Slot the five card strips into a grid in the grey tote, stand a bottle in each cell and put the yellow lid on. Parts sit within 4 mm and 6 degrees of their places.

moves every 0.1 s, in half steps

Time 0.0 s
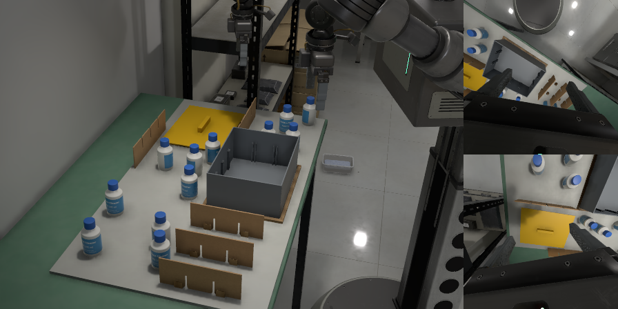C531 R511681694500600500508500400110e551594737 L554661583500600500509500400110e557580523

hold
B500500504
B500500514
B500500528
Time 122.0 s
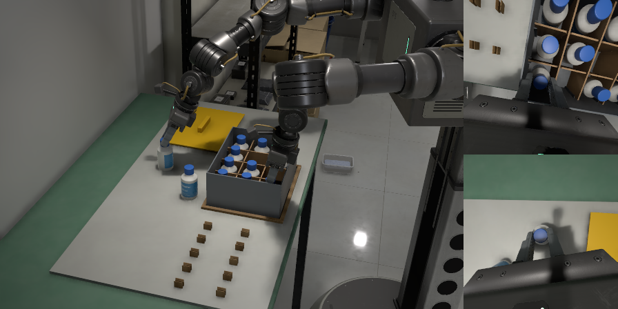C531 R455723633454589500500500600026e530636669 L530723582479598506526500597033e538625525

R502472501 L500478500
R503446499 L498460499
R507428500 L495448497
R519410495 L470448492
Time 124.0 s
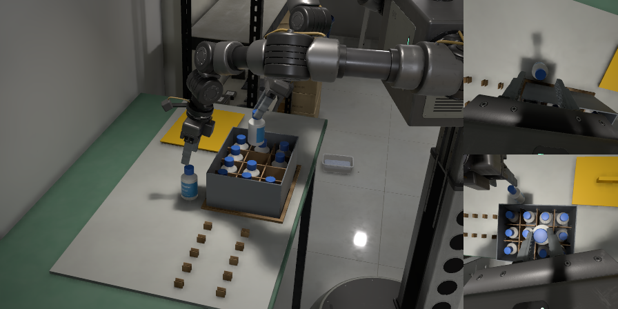C531 R522692618454589500500500600026e538593663 L476713596480598506526500597060e533623554

hold
hold
hold
R500510500 L500504500500500500488
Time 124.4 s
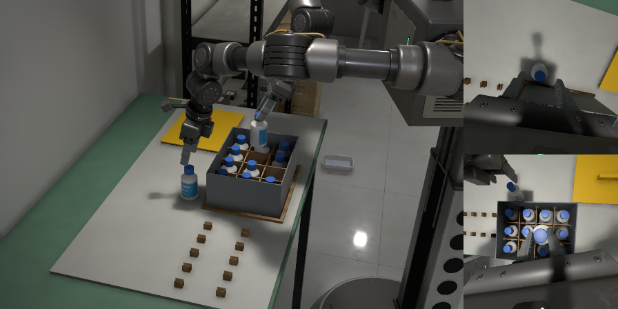C531 R523692617455589500500500600026e538593662 L475713596480598506526500597060e533623555

R500528500 L500510500
R500554500 L500520500
R500574500 L500524500
R500590500 L500526500
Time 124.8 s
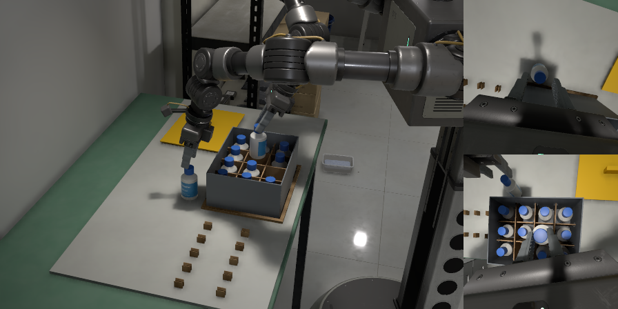C531 R523704617455589500500500600026e536601660 L475717596480598506526500597048e533626555

R502596501e486578476 L500526500
R503582499 L500526500
R503562499 L500524500
R502540501 L502516501
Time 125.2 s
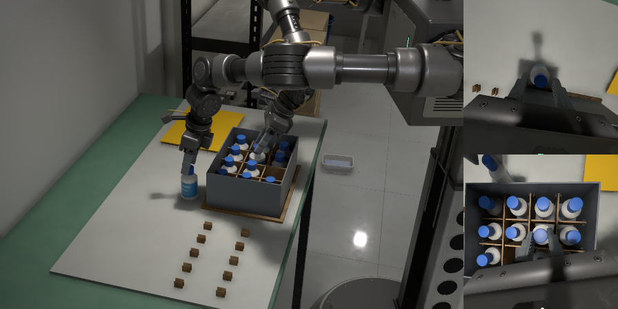C531 R523719617455589500500500600026e534615656 L475722596480598506526500597048e533629556

R502526501e494532506
R500512500e493530512 L500502500
R500506500500500500510e495522509 L500504500500500500469
R500504500500500500507e497514505
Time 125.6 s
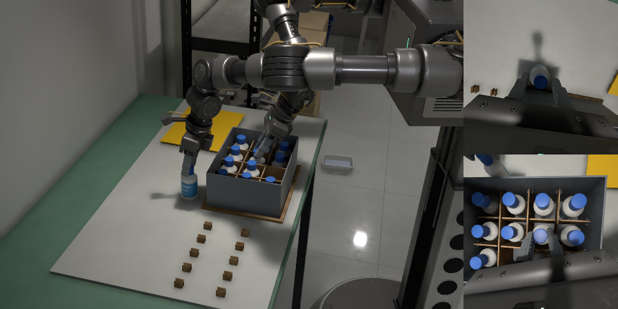C531 R523722617455589500500500600026e532621658 L475723596480598506526500597045e533630557

L502504501
R502502501
hold
hold
R500500500
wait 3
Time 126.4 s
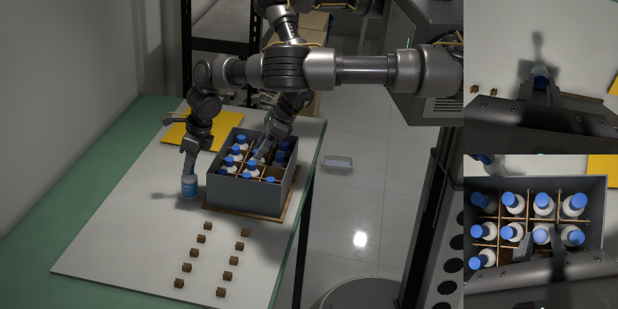C531 R523723617455589500500500600033e532621658 L475723596480598506526500597026e533631557

R500484500 L500492500
R498466503 L500480500
R489446519500496500500 L500464500
R478438541499492497517 L503452499
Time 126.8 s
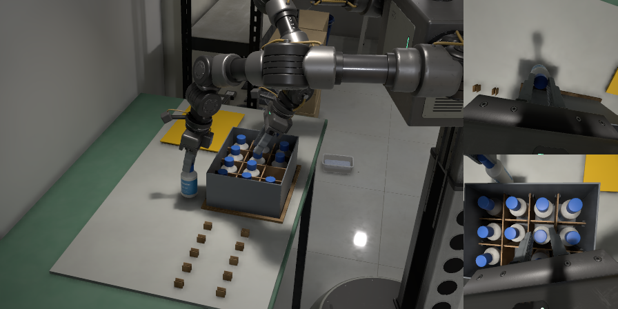C531 R522717618455589500499500600033e532617661 L475720596480598506526500597026e533628556

R465450563500482493500 L506434501
R456472579502470489500 L509420501
R453490584504462486500 L517414503
R453494584504460486500 L525414501498500499500
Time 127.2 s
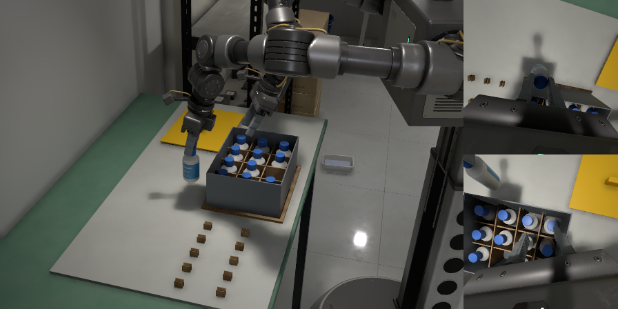C531 R514710632461592493481499598050e530611686 L477706596480598506526500597026e534618552

R456496579504460486500e514492626 L537416501
R459498578504462486500 L548422501
R456498579505460487500 L563430500e515444463
R458500580505460487500 L572442501e516450461
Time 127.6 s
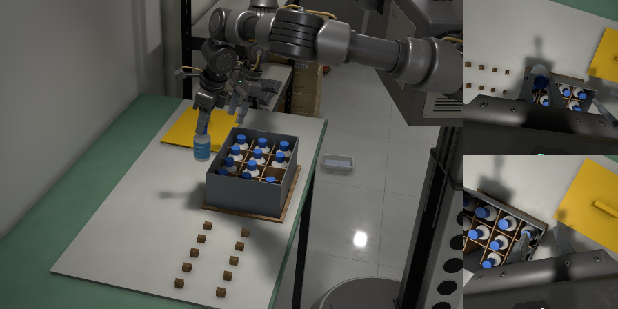C531 R505710648473595487456500590050e533610708 L486690596480598505526500597026e536607546

R458500580507460488500 L582460502e515460463
R457502581509460489500 L587474502e515468467
R455502580511460490500 L592484501e516464472
R457504581511460490500e506512525 L593494499e516464481
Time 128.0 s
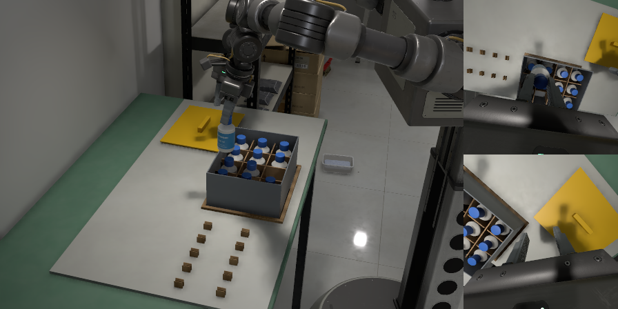C531 R498710662483598486436500577050e537609717 L500684597479598505526501597026e539599539

R456506583511460490500e503522518 L597502501e511474486
R458512582512462491500e498530508 L594508502e506488490
R456520583514462492500e492528493 L593512504e502496497
R459530578514460492500e488536486 L590518502e500500504
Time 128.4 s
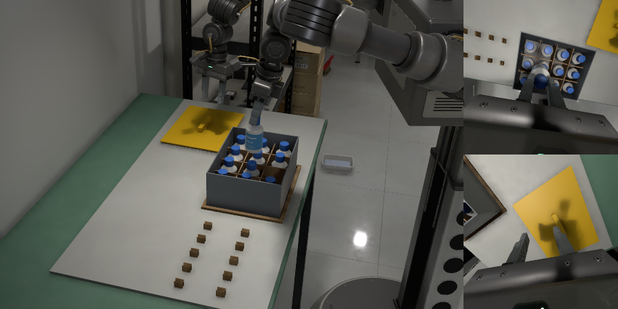C531 R488712681494599492416500554050e536614720 L521685597479598505526501597026e541595537

R463542566513462494500e484548479 L578528502e496508511
R471550553512466495500e485550477 L562534502
R482548534509474496500e487548474 L538532502
R491538516507482500500e492536486 L518524501
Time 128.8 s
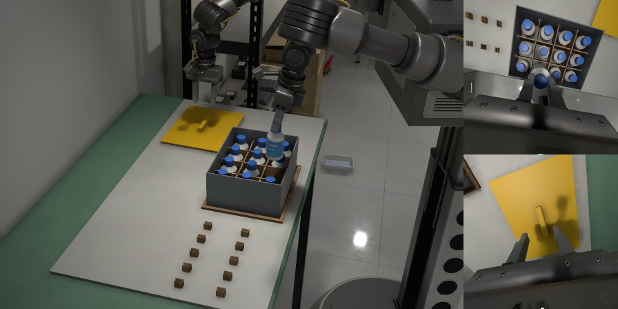C531 R482721692500600498406501534050e534624715 L533691597480598505526500597026e540598539

R498522503504490500500 L507514500
hold
hold
hold
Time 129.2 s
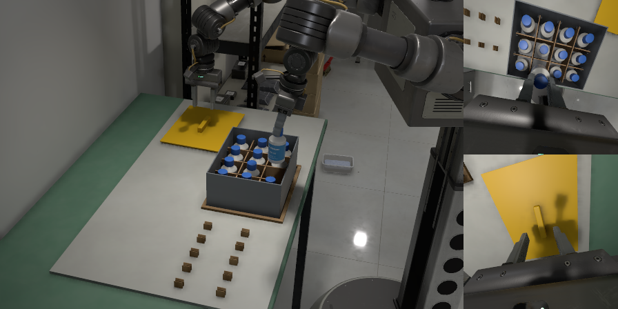C531 R482724692500600500404500529050e533626714 L534693597480598505526500597026e539599540

hold
L499512502
L499528502
L500554500502500501500
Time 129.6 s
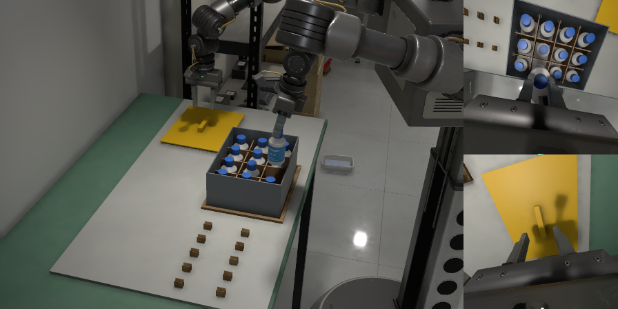C531 R482724692500600500404500529050e533626714 L534695598480598505526500597026e539601540

L500574500
L501590498
L500592500
L500582500e488566512
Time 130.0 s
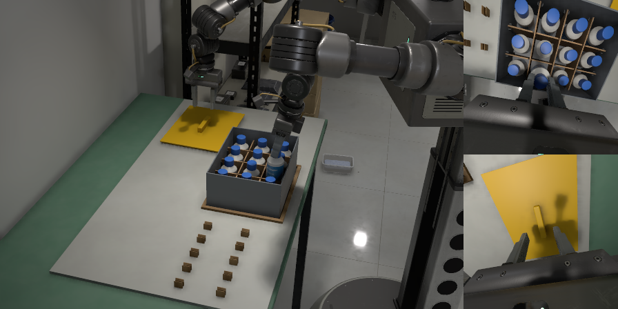C531 R482724692500600500404500529050e533626714 L534712597480598506526500597026e535616542

L502562501
L503540499
L503526499
L500512500
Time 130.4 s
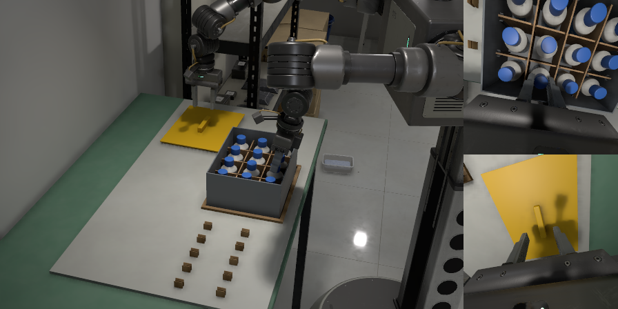C531 R482724692500600500404500529050e533626714 L534722597480598506526500597026e534623543

L500508500500500500510
L500504500500500500507
hold
L500502500
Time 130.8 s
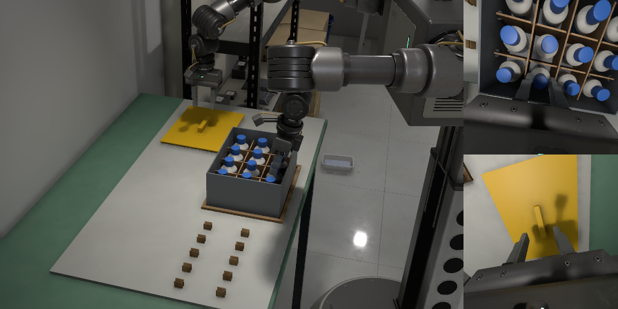C531 R482724692500600500404500529050e533626714 L534723597480598506526500597033e534625543

hold
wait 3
L500484500
L501466498
L500438493
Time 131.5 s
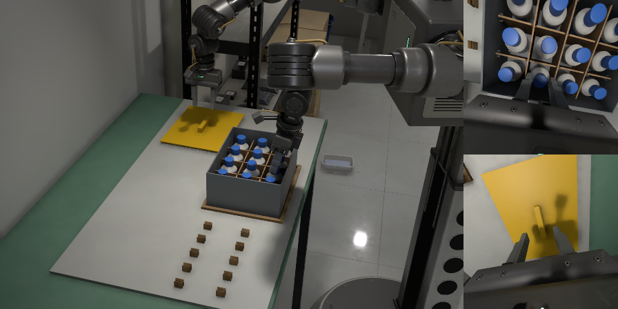C531 R482724692500600500404500529050e533626714 L534720597480598506526500597033e534622543

L497420482500500500527
L488416453
L481430422
L477454398e540458389
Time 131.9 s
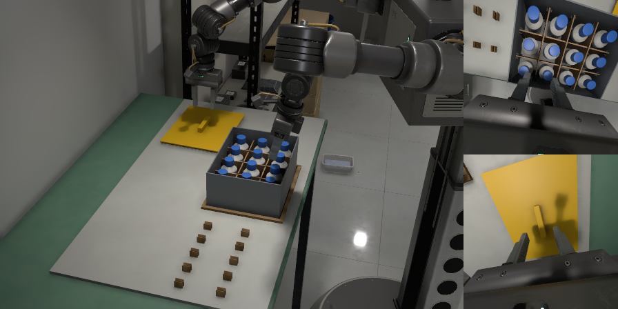C531 R482724693500600500404500529050e533626714 L532705589479598506526500597048e538610532

L473472389
L472488386
L474494387
L475500385
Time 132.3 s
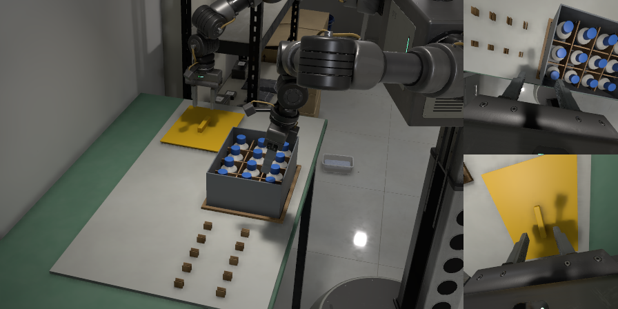C531 R482724692500600500404500529050e533626714 L527701570480598506526499597060e548608508

L474502387
L473508391e558514421
L476512400e554514432
L484516428e537514457
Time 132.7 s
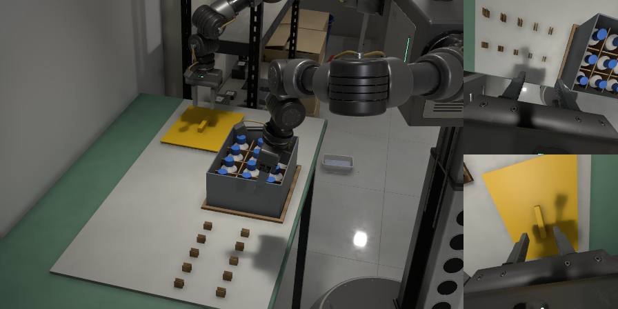C531 R482724692500600500404500529050e533626714 L521702546480598506526499597060e560611491

L490518454
L495512481
hold
hold
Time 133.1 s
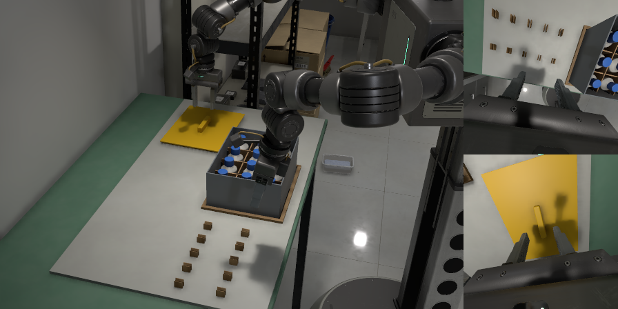C531 R482724692500600500404500529050e533626714 L520705540480598506526499597060e563613487

hold
hold
R500510500500500500488
R502526501
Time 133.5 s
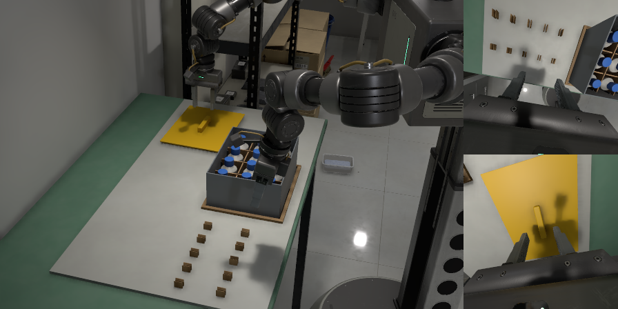C531 R482725692500600500404500529050e533626714 L520705540480598506526500597060e563613488

R502546501
R502560501
R500562500
R498552499
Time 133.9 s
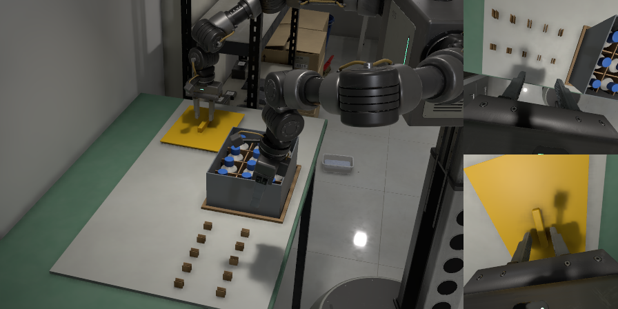C531 R482736692500600500404500529038e532634712 L520705540480598506526500597060e563613488

R500536500
R500522500
R502514501
R500508500500500500471
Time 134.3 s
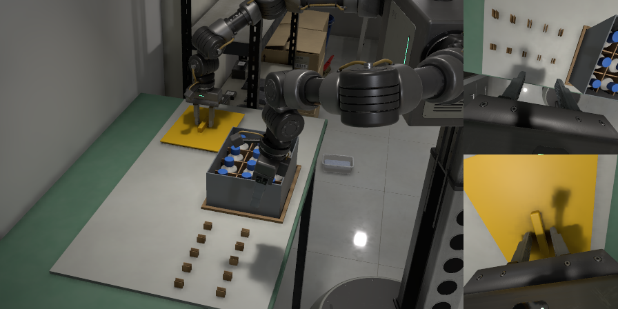C531 R482741693500600500404500529038e532638710 L520705540480598506526500597060e563613488

R500506500
hold
hold
hold
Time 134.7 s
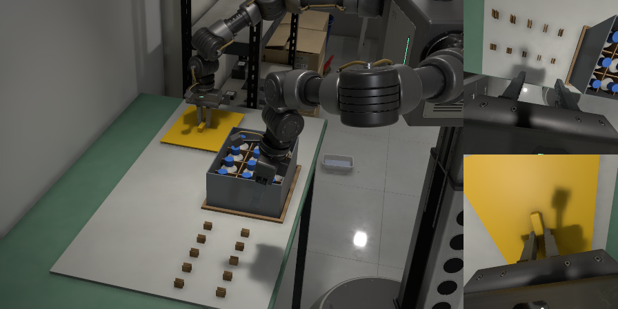C531 R482741692500600500404500529016e532639710 L520705540480598506526500597060e563613488

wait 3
R500486500
R500468500
R501442498
R504420493
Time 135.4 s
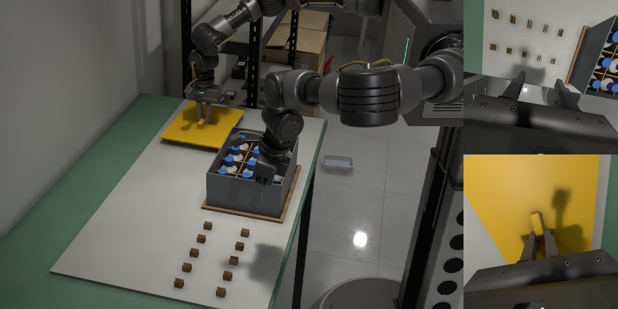C531 R482738692500600500404500529016e532635711 L520705540480598506526500597060e563613488

R509400484
R514388473500498500500
R521392457
R528402440
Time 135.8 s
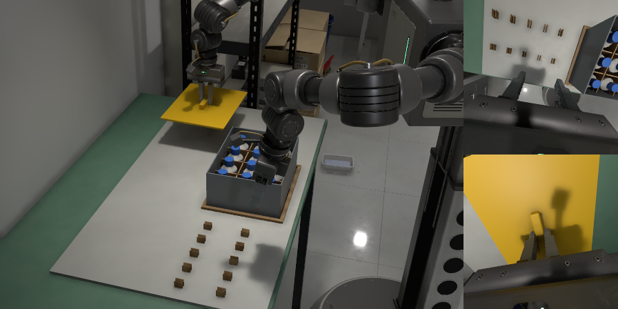C531 R484716688499600500404499529016e534621715 L520705540480598506526500597060e563613488

R539420423
R543438412
R548458398499498497500
R550474395
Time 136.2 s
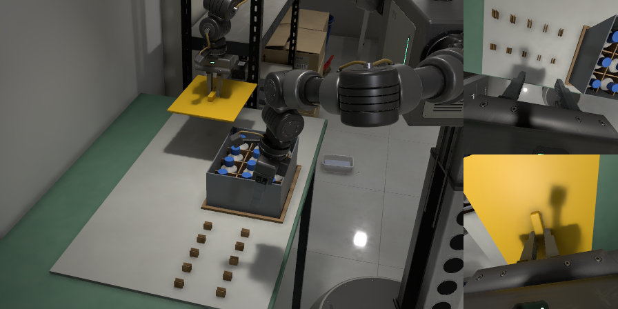C531 R492703671500600500404500528016e534612711 L520705540480598506526500597060e563613488

R551488393500498500500
R551494393500498500500
R553498390e490486427
R552500392e492482419
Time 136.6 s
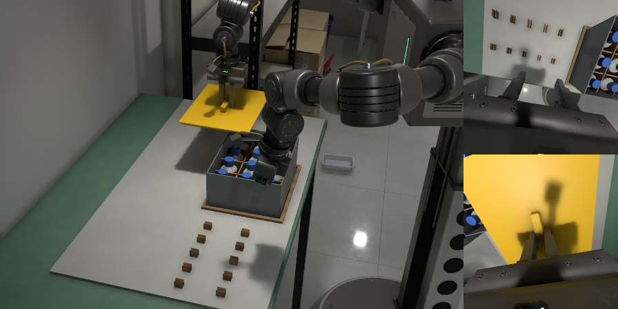C531 R502702650500600500404500527016e531611699 L520705540480598506526500597060e563613488

R552500392500498500500e495486418
R551500393e496500416
R551504393e498510413
R550510395e501516412
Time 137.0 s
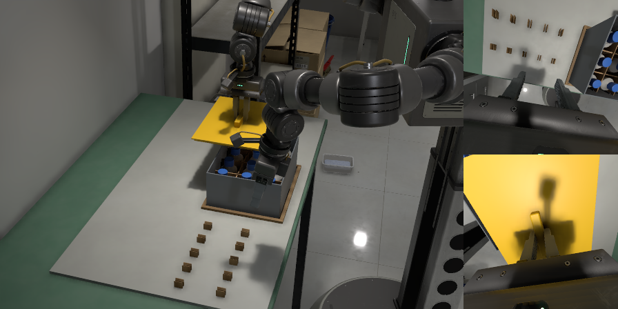C531 R512702628500600500404500527016e530610682 L520705540480598506526500597060e562613488

R549522401500498500500e504520414
R542530413e506524422
R528532440e505526445
R516530470e502524469
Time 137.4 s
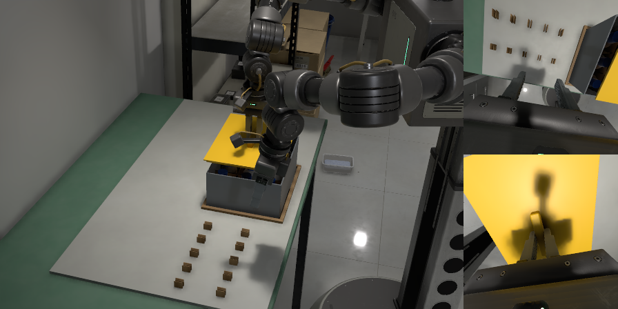C531 R520708611500600501403500526016e531615666 L520705539480598506526500597060e563613488

R505520491e500512493
hold
hold
hold
